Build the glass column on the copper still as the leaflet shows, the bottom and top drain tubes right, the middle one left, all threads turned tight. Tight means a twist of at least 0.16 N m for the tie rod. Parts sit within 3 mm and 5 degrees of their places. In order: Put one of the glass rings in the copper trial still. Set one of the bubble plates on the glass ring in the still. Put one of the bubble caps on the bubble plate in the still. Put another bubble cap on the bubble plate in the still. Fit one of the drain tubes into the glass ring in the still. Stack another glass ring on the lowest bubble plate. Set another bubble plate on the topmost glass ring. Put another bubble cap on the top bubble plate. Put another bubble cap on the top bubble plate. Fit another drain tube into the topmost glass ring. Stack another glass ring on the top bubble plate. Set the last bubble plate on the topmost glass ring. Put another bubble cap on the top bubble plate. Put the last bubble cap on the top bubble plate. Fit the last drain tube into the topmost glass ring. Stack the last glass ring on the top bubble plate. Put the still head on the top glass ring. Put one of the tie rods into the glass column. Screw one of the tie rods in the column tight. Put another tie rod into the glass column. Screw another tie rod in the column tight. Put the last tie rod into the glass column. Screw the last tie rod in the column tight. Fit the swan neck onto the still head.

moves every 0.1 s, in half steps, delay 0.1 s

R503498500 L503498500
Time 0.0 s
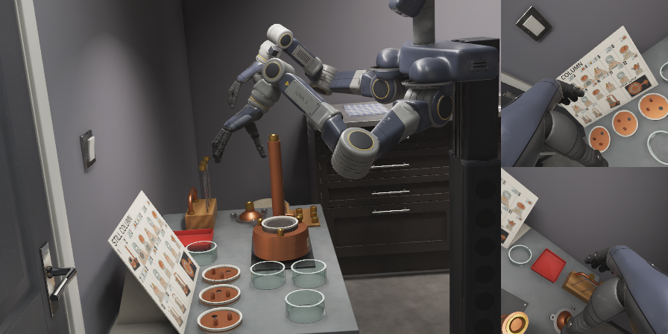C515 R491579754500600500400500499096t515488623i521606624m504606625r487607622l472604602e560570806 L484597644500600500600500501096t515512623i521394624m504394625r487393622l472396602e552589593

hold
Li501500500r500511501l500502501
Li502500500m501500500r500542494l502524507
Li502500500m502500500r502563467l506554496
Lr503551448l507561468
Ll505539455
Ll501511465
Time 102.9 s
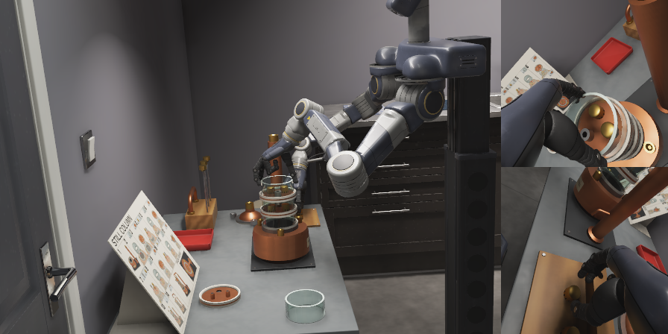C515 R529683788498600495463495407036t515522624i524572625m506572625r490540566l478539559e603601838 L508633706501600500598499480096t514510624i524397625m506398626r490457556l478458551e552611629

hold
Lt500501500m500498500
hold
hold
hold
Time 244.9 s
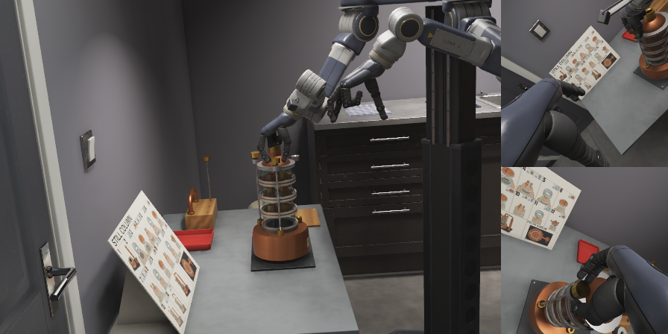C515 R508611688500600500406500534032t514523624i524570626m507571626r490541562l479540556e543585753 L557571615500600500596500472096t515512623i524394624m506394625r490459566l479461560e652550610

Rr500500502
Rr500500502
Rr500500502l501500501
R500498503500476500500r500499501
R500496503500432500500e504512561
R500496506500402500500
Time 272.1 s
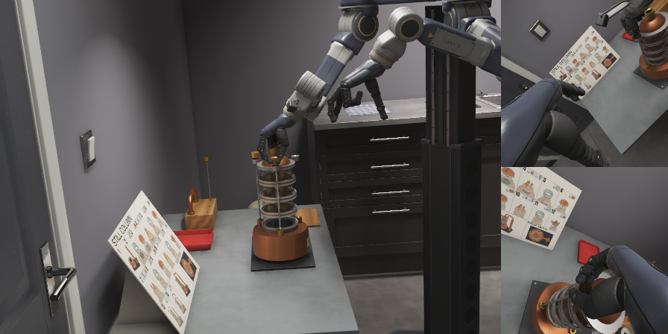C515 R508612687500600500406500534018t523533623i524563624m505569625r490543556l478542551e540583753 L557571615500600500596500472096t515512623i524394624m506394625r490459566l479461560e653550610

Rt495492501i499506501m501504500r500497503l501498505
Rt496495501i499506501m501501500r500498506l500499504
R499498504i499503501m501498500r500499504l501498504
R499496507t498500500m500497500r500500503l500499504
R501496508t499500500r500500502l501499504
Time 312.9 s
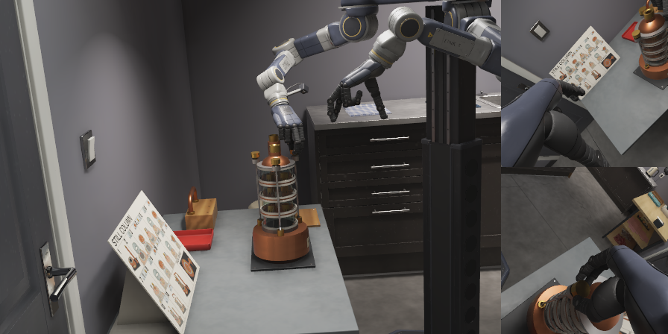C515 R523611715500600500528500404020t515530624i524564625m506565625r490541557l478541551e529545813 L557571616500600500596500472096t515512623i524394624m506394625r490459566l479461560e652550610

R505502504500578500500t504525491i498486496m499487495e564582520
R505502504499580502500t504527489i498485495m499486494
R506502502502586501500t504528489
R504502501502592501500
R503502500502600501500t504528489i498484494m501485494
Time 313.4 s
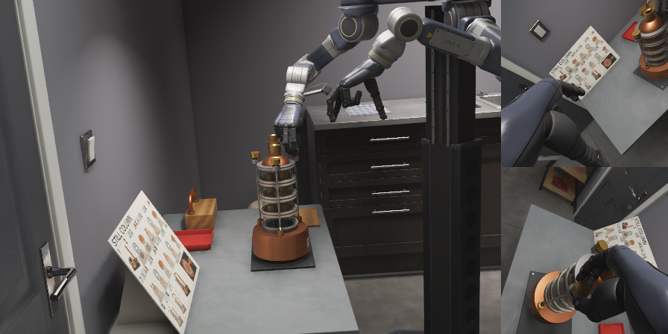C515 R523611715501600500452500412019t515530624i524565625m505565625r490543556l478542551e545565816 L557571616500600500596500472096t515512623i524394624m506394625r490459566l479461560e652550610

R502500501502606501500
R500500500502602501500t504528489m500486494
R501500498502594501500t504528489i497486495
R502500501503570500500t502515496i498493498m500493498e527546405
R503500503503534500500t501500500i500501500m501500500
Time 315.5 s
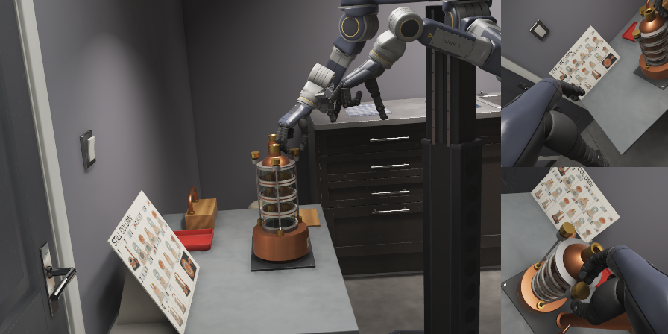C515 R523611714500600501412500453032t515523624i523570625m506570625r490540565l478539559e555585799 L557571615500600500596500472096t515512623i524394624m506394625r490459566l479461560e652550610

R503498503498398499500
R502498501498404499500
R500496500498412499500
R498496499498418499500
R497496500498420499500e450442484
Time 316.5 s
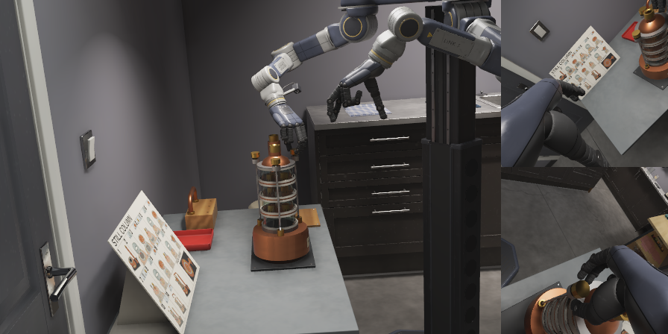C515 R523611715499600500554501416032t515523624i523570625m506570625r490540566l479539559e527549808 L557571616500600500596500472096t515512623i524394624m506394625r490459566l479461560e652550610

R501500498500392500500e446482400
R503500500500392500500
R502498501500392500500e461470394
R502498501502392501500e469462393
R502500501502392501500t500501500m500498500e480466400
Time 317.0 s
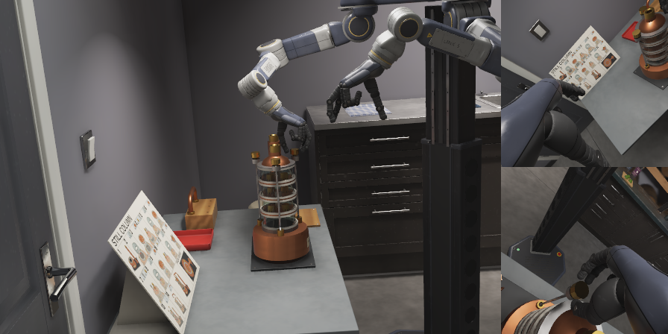C515 R523611714500600499599500514032t515523624i523570625m506570625r490540566l479539559e514544782 L557571616500600500596500472096t515512623i524394624m506394625r490459566l479461560e652550610

R503502503502392501500t500505500i500496500m500495500
R502502501500394500500m500495500e496478424
R502502501500426500500t500504500i500496500m500495500
R500500503502470501500t500499500i500496500m500496500
Rt500502499i500499500m500499499
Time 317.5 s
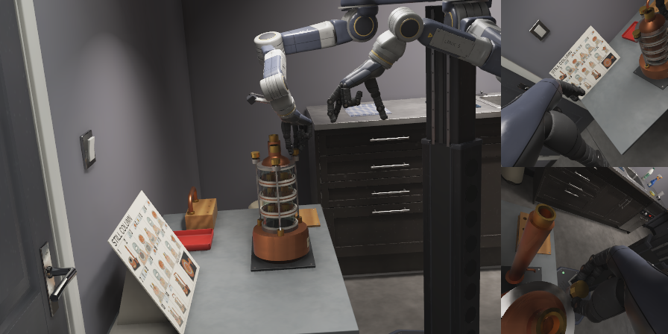C515 R523611714500600500554500584024t515527624i524566625m506565626r490540566l479539559e511537761 L557571615500600500596500472096t515512623i524394624m506394625r490459566l479461560e652550610

R497502503499502502500t501517495i499494498m500493497r500500498l500500499
R499502502499534502500t503530489i498488496m499488494r500500497l500500497
R500502503500578500500t504534486i498485495m499484493e503522547
R500502506498602499500t504532487r500500497l501500497e505524569
R500500506498608499500i498485495m500483493r500500497
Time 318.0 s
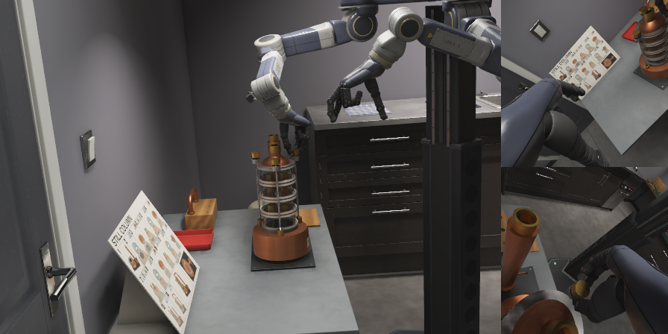C515 R523611714500600500582500557020t515530623i523565625m505564625r490540563l479539557e512539765 L557571615500600500596500472096t515512623i524394624m506394625r490459566l479461560e652550610

R503500505500608500500l501501498e517524592
R503502505499608502500r500500497l500500498
R502502504499608502500e535520605
R502502504500610500500t505531487i498486495m499484493r500501497l500500498
R503502505500610500500t505530488e550514596
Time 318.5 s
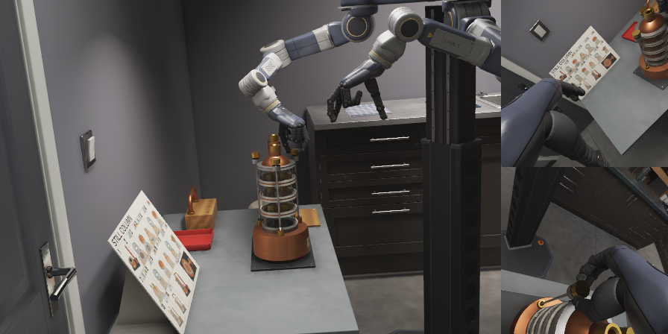C515 R523611714499600500591501458020t514530624i524564625m506564625r491540559l479539554e517545791 L557571616500600500596500472096t515512623i524394624m506394625r490459566l479461560e652550610

R503502505499608502500e550500589
R503502505499598502500t505529488r499501498l500501499
R502502504500588500500
R505502504500582500500e532498540
R505502504500578500500r500502499l500501499e548544533
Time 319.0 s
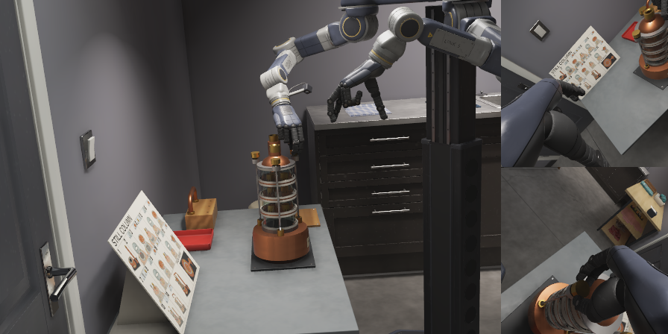C515 R523611715500600501519501402020t515530624i524565625m506564625r490542556l479540552e529545813 L557571616500600500596500472096t515512623i524394624m506394625r490459566l479461560e652550610

R505502504500576500500e563582519
R506502502500580500500
R506502502502586501500
R504502501502592501500
R504502501500600503500
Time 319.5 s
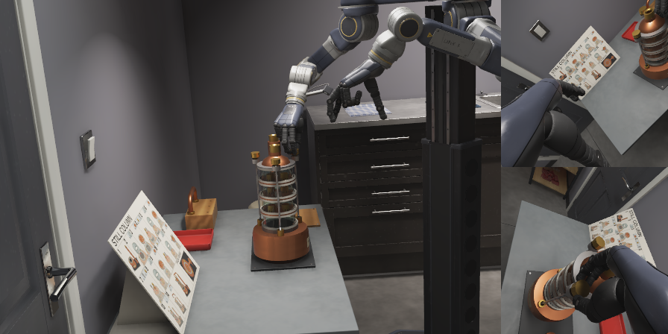C515 R523611715501600500444501417019t515530623i524565625m506564625r490543556l478541551e545564816 L557571616500600500596500472096t515512623i524394624m506394625r490459566l479461560e652550610

R503500500500606503500
R500500500500602500500
R500500500500594500500
R502500501502572501500t502516495i499493498m500492497
R503500503503534500500t500501500i500501500m500501500
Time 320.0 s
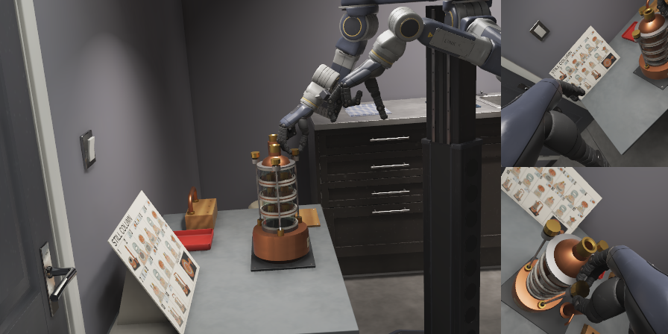C515 R523611714500600499401500488020t515530624i524564625m506564625r490543556l478541551e560591790 L557571616500600500596500472096t515512623i524394624m506394625r490459566l479461560e652550610

Rt500499500i500502500m500502500
Rt500498500i500503500m500502500
Rt501497500i500504500m500503500
Rm500503500
Rt500497500
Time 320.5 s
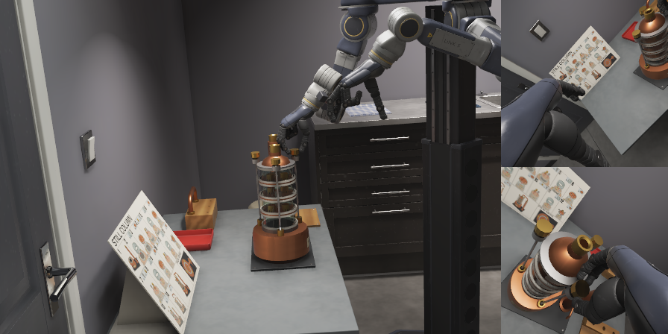C515 R524612714500600500400500503026t515527624i524568625m506567625r490543556l478541551e562593784 L557571616500600500596500472096t515512623i524394624m506394625r490459566l479461560e652550610

Rr500499502l501498502
Rt500498500m500501500r500498506l500498505
Rr500498504
Rr500498506
Rr500499505l500501503
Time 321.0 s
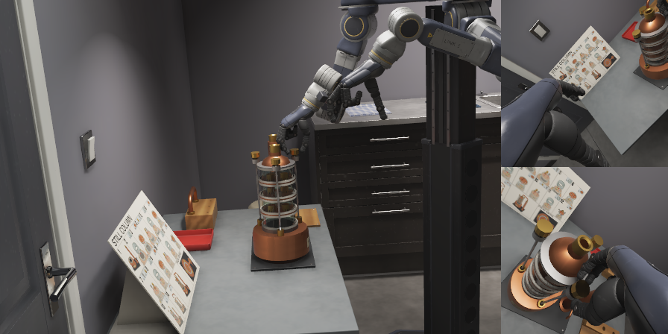C515 R524612714500600500400500503031t515524624i524570625m506570625r490541560l478539555e562593784 L557571616500600500596500472096t515512623i524394624m506394625r490459566l479461560e652550610

Rr500499505
R499498502499480502500r500500502l501500502e487490525
R499496502499442502500r500500501l501500501
R500498506500416500500m501500500l500500501
R502498507501406498500l500500501
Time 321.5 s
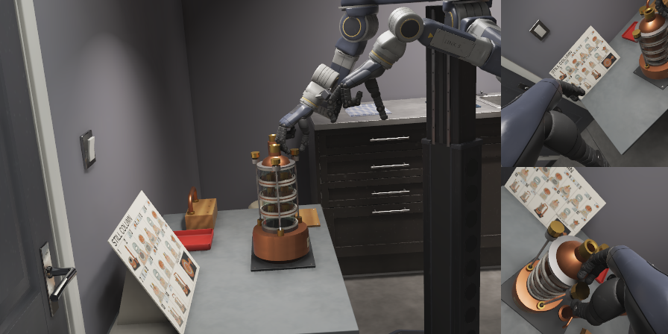C515 R523611714499600500404500474032t515524624i524570625m506570625r490540566l479540558e559590792 L557572615500600500596500472096t515512623i524394624m506394625r490459566l479461560e652550610

R503498505500402500500e450410599
R503498503498400499500
R502498501500402497500l500499501
R500496500498410499500
R498496499496416499500
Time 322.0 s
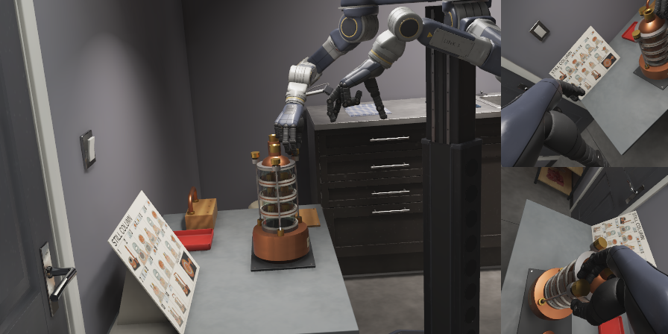C515 R524611715500600502463502407032t515524624i524570625m507570625r490540566l478539559e544565816 L557571616500600500596500472096t515512623i524394624m506394625r490459566l479461560e652550610

R498498499497418500500e448434490
R498498499497418500500
R501496498498414499500l501500500
R501496498498406499500
R501498498498402499500
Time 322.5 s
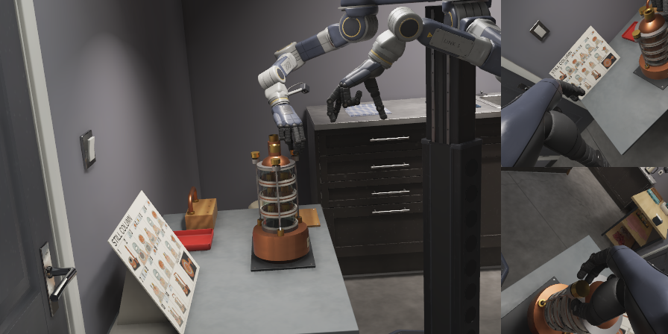C515 R523611715499600501543501410032t515524624i524570625m507570625r490540566l479539560e530549812 L557571616500600500596500472096t515512623i524394624m506394625r490459566l479461560e652550610

R501500498500400500500e447492417
R503500500500400500500
R503498500500402500500e453480403
R503498500500402500500
R502500501502400501500e469476403
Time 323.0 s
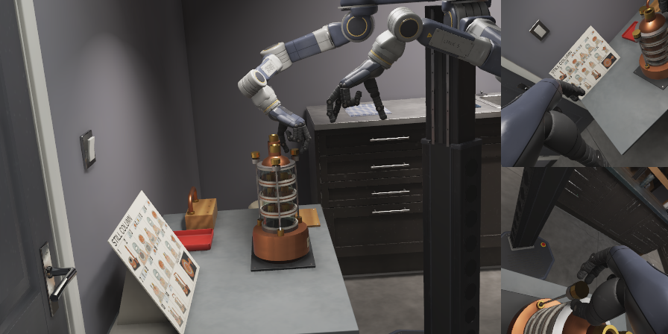C515 R523611714500600500599500483032t515524624i524570625m507570625r490540566l479539560e517547790 L557571616500600500596500472096t515512623i524394624m506394625r490459566l479461560e652550610

R502500501502400501500t500507500i500493500m500495500
R502500501500402500500t500510500i500490500e485476415
R502502501500426500500i500494500m500495500
R500504503500466500500t499497500i499501500m500495500
Rt500511497i498494498m499494498r500500499l500500499
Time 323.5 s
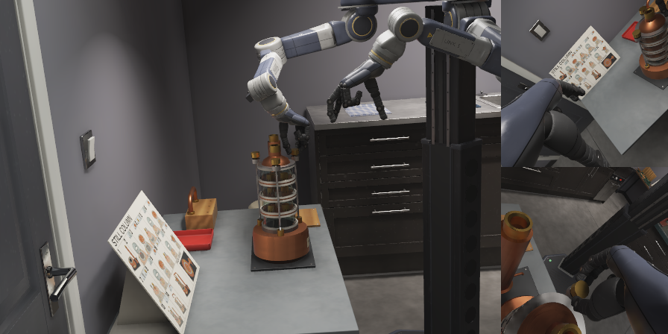C515 R523611714500600500580500560022t516528625i525565626m507566626r490540566l479539560e512541768 L557571615500600500596500472096t515512623i524394624m506394625r490459566l479461560e652550610

Rt502524491i498487496m499489495r500500497l500500497
Rt502527490i498486496m499489495l501500497
Rt502524492i498489497m500490496r500500497
Rt502524492i498488497m500489496r500500497l501501497
Rt503525491i498487496m500488495
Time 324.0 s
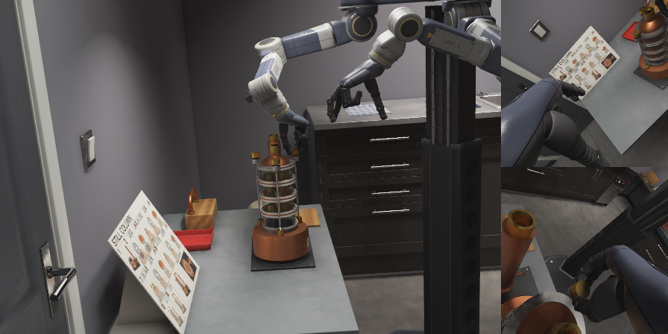C515 R523611714500600500579500561020t515529624i524564625m506565625r490540563l479539557e512541767 L557571616500600500596500472096t515512623i524394624m506394625r490459566l479461560e652550610

R500502503t503529489i498485495m499487494r500500497l500500498
R500504503499522502500t503530488m499486494r500500497l500500498
R500504503499560502500t504532487i497484494m499485494l500500498e505514541
R502504504500588500500t504533486i497483494m500484493r500501498l500501498
R502504504500596500500e517524579
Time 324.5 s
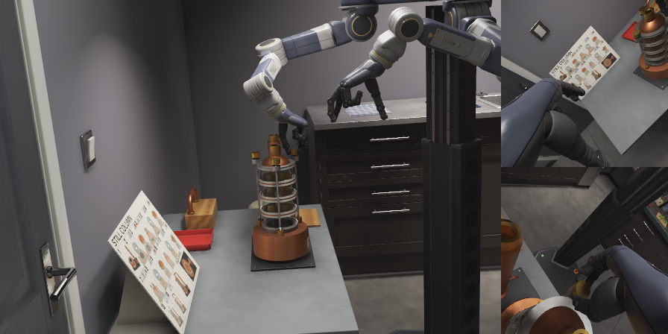C515 R523612714500600500591500542019t515530624i524563625m505564625r491540559l479540553e513543772 L557571615500600500596500472096t515512623i524394624m506394625r490459566l479461560e652550610

R502504504500598500500r499501499l500501499
R502504504499598502500e533524591
R502504504499598502500t506533486i497484494r499501499l500501499
R500504503498598499500e546516588
R500504503498598499500
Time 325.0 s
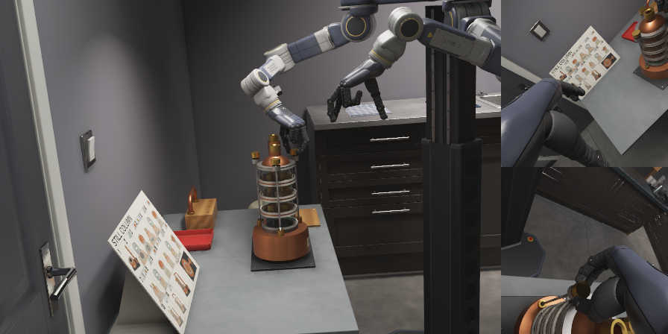C515 R523612715500600500584501445019t514529624i525562625m506564625r490541557l478541551e520549796 L557571616500600500596500472096t515512623i524394624m506394625r490459566l479461560e652550610

R502504504500598500500i496485494m499485493r500502499
R502504504500596500500e547500563
R502504504500590500500e545510549
R502504504500584500500e551536535
R503504503500582500500e553552521
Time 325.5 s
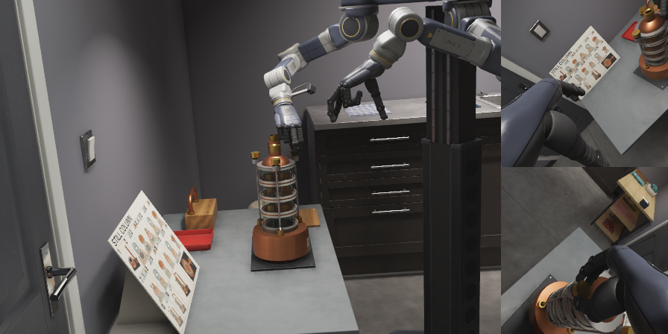C515 R523612715500600500510500401019t514530624i524563625m506565625r490543556l478542551e533551814 L557571616500600500596500472096t515512623i524394624m506394625r490459566l479461560e652550610

R503504503500580500500t507532486i497483493m500483493
R502504501500566500500
R502502501500546500500
R503502503502536501500
R503502503502534501500
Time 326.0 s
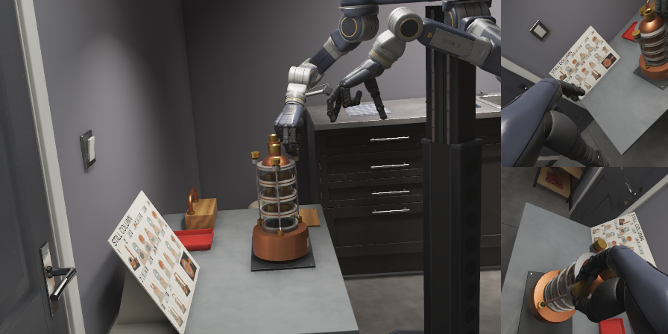C515 R523612714500600500456500410019t515530624i524563625m507565625r490543556l478542551e546566816 L557571616500600500596500472096t515512623i524394624m506394625r490459566l479461560e652550610

R503502503500532500500
R503502503500532500500
R503502503500532500500
R503502503500534500500
R502502501500534500500
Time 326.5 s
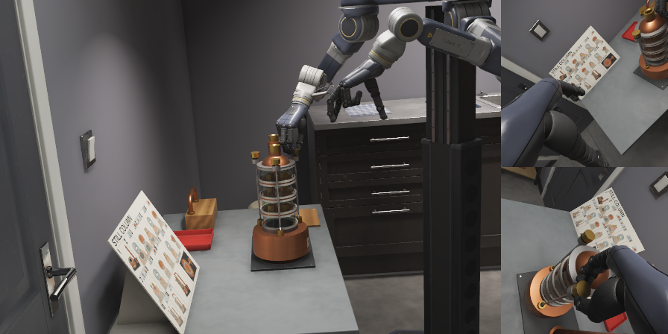C515 R524612714500600499431499428019t512530624i524563625m507566625r490543556l478542551e553576811 L557571616500600500596500472096t515512623i524394624m506394625r490459566l479461560e652550610

R502502501501534498500
R502502501501534498500t512532486i497484494m498482492
R500502503500532500500
R502502504500532500500
R502502504500534500500t515533486
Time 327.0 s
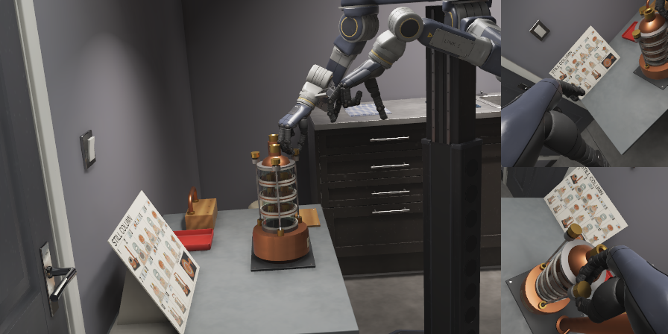C515 R524612714500600499411499454019t510530623i524562624m507566625r490543556l478542551e557584802 L557571616500600500596500472096t515512623i524394624m506394625r490459566l479461560e652550610

R502502501501534498500
R502502501501534498500
R500502503502534501500
R500502506502534501500t504528487m499480491
R505500509501534498500t493514493i499488496m499482493
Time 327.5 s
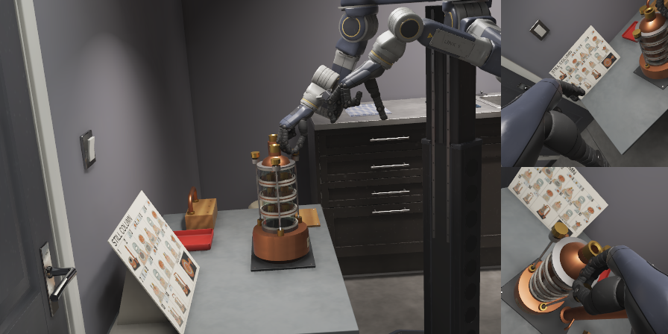C515 R523612712499600500402499480000t527548618i522557623m506564624r490543556l478542551e562591791 L557572615500600500596500472096t515512623i524394624m506394625r490459566l479461560e652550610

R509500511500532497500t492509496m499485494
R511500509501522498500t492507497
Rt495506498i499489497m499486495
Rt494501500i499493498m499489496r500499501l500500501
R511502512t492487505i500503500m500498499r500498504l501499503
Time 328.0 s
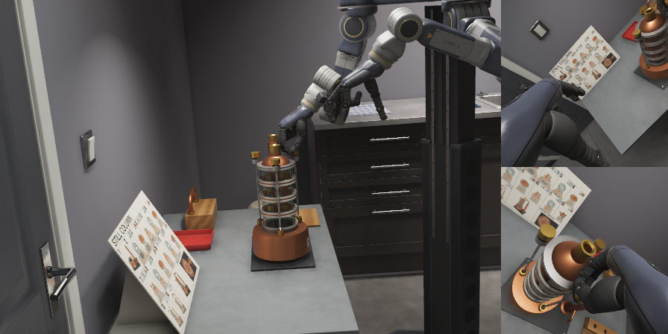C515 R522612712499600500400499502000t526551617i523558624m506563625r490543556l478542551e565595782 L557572615500600500596500472096t515512623i524394624m506394625r490459566l479461560e653550610

Rt490475507i500511501m500506500r500499506l501498507
Rt489471507i501512501m500507500r500498508
Rt487466508m500507500
Rt486474503l500500502
Rt495493501r500500502
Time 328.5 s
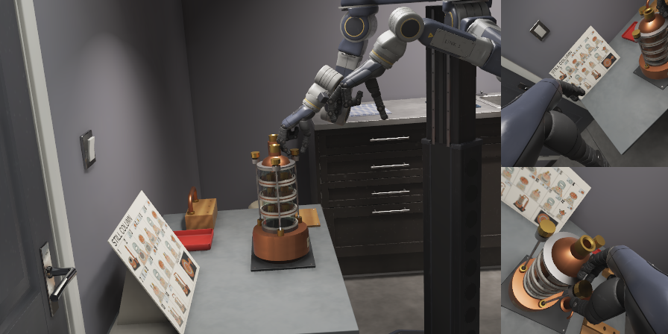C515 R524612713500600501400500503030t518526624i524570626m507571626r490540564l479539558e565595782 L557571615500600500596500472096t515512623i524394624m506394625r490459566l479461560e653550610

Rt500504500m500499500r500500501l500500501
R496498502t502508499
R498496506
R501496508
hold
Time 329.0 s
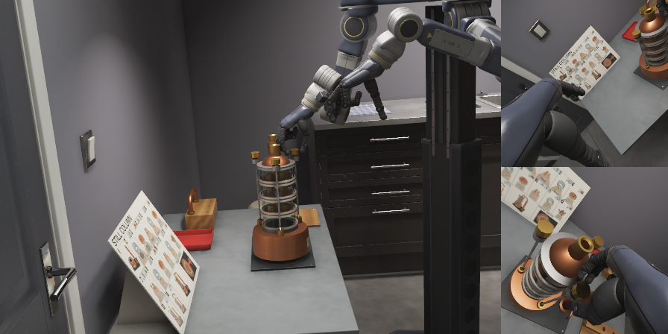C515 R523612714500600501400500503033t514523624i524571626m507571625r490540566l479539559e565595783 L557572615500600500596500472096t515512623i524394624m506394625r490459566l479461560e652550610

hold
hold
hold
hold
R502486501
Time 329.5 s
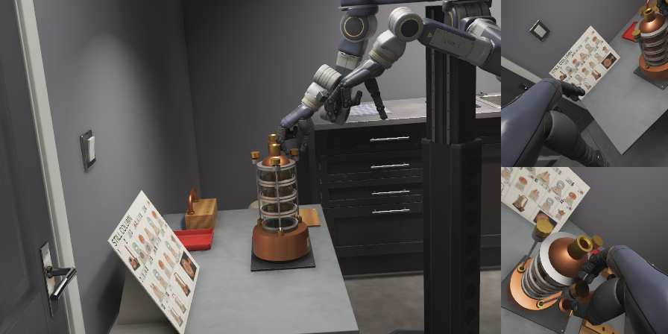C515 R523611714500600500400500503033t514523624i524571626m507571625r490540566l479539559e565595783 L557571616500600500596500472096t515512623i524394624m506394625r490459566l479461560e652550610

R500472503
R491460511
R478456520t501496500i500504500m500504500e463488500
R454468537499498502500e475486518
R431488551e494490535
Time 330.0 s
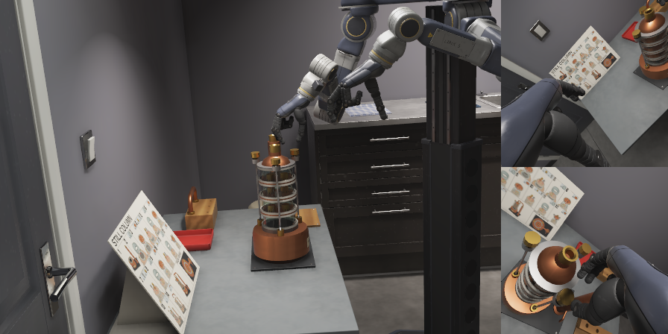C515 R519603717500600500400500502036t515522624i524573626m507573625r490540566l479539559e560593781 L557571615500600500596500472096t515512623i524394624m506394625r490459566l479461560e652550610

R418506557499498502500e506492539
R411518556499496502500e506490536
R406524546e491486529
R404524534500496503500e474482522
R401524516e456476512
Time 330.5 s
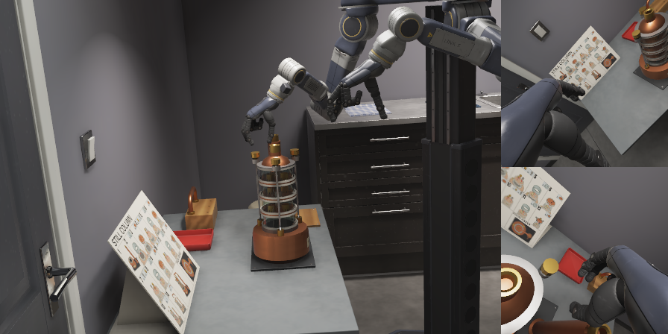C515 R495606730499600500400499499040t515519624i524575626m507575625r490540566l479539559e559590791 L557571616500600500596500472096t515512623i524394624m506394625r490459566l479461560e652550610

R398526500500498503500e442470501
R398526488500496503500e437466491
R402526480e437466481
R413532476497498503500e445470475
R429536479497498503500
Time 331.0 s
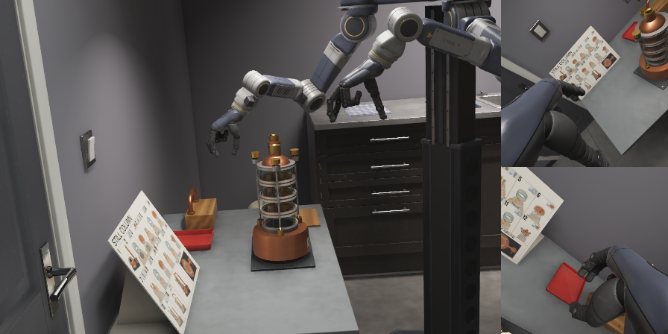C515 R466614729499600500400499496040t515519624i524575626m507575625r490540566l479539559e544582790 L557571616500600500596500472096t515512623i524394624m506394625r490459566l479461560e652550610

R456534487
R484528494
R498516499
hold
hold
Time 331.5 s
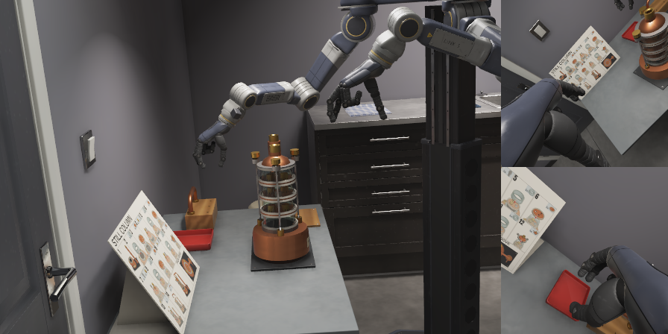C515 R458621726498600500400498496040t515519624i524575626m507575625r490540566l479539559e538579786 L557571616500600500596500472096t515512623i524394624m506394625r490459566l479461560e652550610

hold
hold
B497494498
B490483495
B483472492
B478463489
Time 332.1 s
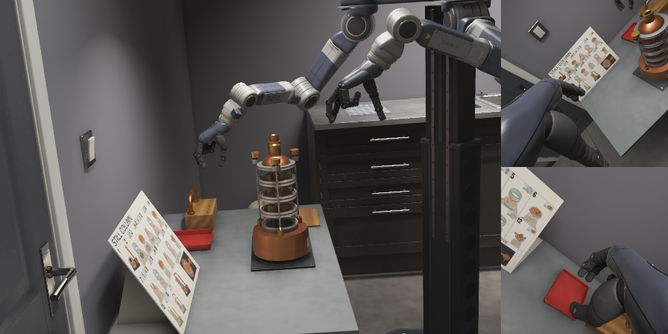C515 R458621729497600500400497496040t515519624i524575626m507575625r490540566l479539559e539579791 L556572618500600501596500472096t515512623i524394624m506394625r490459566l479461560e651550614

B474455487
B471450486
R500500500 B469448485
B470449485
B473454486
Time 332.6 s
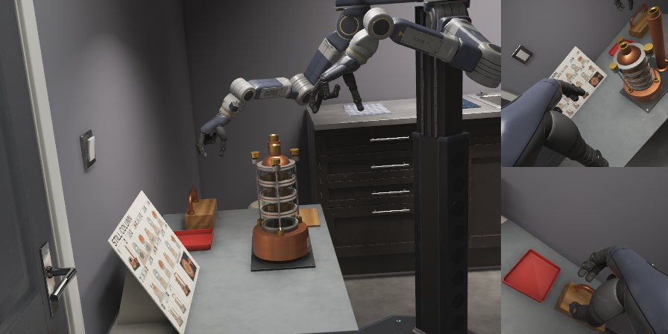C515 R456621769498600499400498502040t515519624i524575626m507575625r490540566l479539559e540579825 L549571654500600500594500467096t515512623i524394624m506394625r490459566l479461560e644550642

B476460488
B481468491
B487478494
B494490497
hold
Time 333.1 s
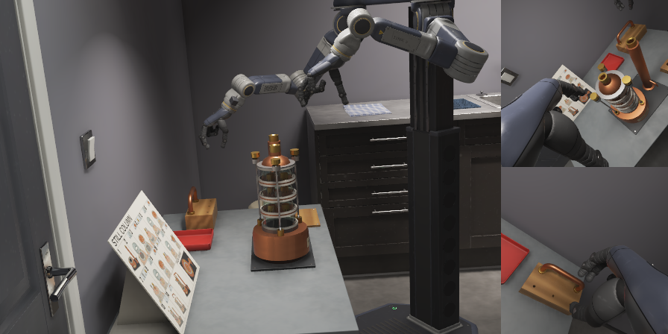C515 R456621801498600499400498506040t515519624i524575626m507575625r490540566l479539559e542579852 L544571682500600499593500463096t515512623i524394624m506394625r490459566l479461560e638550665

hold
hold
hold
hold
hold
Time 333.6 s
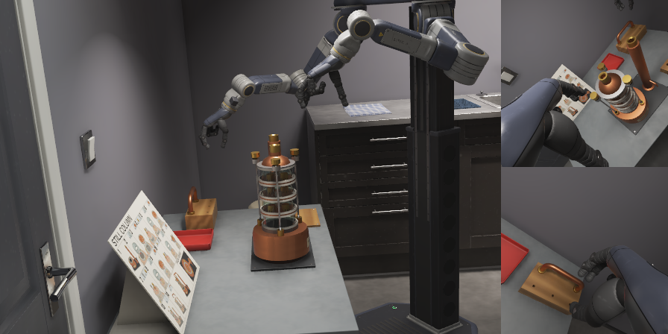C515 R456621799497600500400497506040t515519624i524575626m507575625r490540566l479539559e543579852 L544572680500600501593500463096t515512623i524394624m506394625r490459566l479461560e638550666

hold
hold
hold
hold
R503504503 L503504503
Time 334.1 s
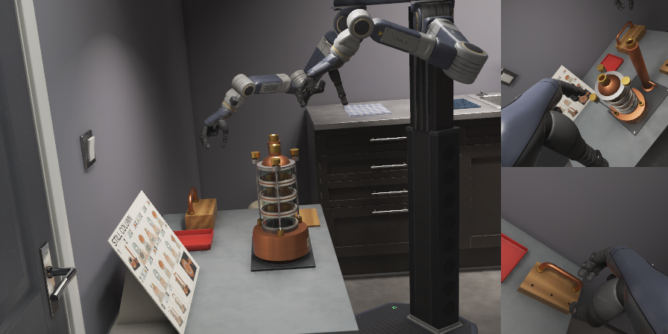C515 R456621800498600500400498506040t515519624i524575626m507575625r490540566l479539559e543579852 L544571681500600500593500463096t515512623i524394624m506394625r490459566l479461560e638550666

R503518503e498518499 L505516504e497518500
R503534503e497534497 L503532503e497536500
R502546501e497542497 L502546501e497544500
R500550500e500542497 L500550500e499546502
R502542501e500540497 L502544501e497542500
